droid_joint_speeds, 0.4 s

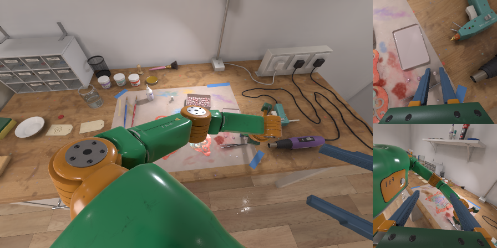R joints 30 43 7 118 -53 89 -39, 285 -79 323, -6 97 -22, 99 8 7, 80. L joints 66 -1 -80 52 -140 77 79, 496 41 18, 39 15 -91, 37 -93 0, 22. Torso joints 739. Camera 109 43 546, 44 36 -83, 63 -78 0

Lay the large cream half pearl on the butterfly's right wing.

[0.01, 0.00, -0.01, -0.01, 0.00, 0.00, -0.01, 0.00, -0.02, -0.02, -0.01, -0.07, -0.01, -0.05, -0.02, 0.72, 0.000]
